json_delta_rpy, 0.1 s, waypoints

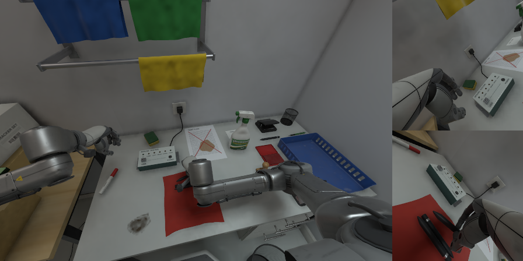R 491 -66 787, 5 -15 -99, 96 28 1, 0, tips 18 39 122, 19 63 124, 7 48 70, -11 45 62. L 573 238 962, 17 -6 -98, -93 33 -18, 26, tips 15 -29 134, 25 -72 135, 7 -72 135, -11 -72 131. Base. Head -11 43. Camera 136 -15 1412, 72 -15 -68, -20 -98 0

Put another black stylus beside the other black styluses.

{"right": {"position": {"x": -27.2, "y": 5.2, "z": -8.7}, "rotation": {"roll": -1.1, "pitch": 0.2, "yaw": -9.4}, "grip": 0.01, "thumb": {"thumb_x": 0.0, "thumb_y": 5.6, "thumb_z": -1.8}, "index": {"index_x": 0.7, "index_y": -4.8, "index_z": -2.2}, "middle": {"middle_x": -0.1, "middle_y": 0.4, "middle_z": 1.3}, "ring": {"ring_x": 0.0, "ring_y": 0.1, "ring_z": 0.3}}, "left": {"position": {"x": 0.3, "y": 0.1, "z": -0.1}, "rotation": {"roll": -0.2, "pitch": -0.1, "yaw": 0.2}, "thumb": {"thumb_x": 0.2, "thumb_y": 0.7, "thumb_z": 0.4}, "index": {"index_x": 0.2, "index_y": -0.5, "index_z": 0.1}, "ring": {"ring_x": 0.0, "ring_y": -0.3, "ring_z": -0.3}}, "base": {"forward": 0.5, "left": 0.2, "turn_left": 0.0}, "head": {"pan": -0.6, "tilt": -0.2}}
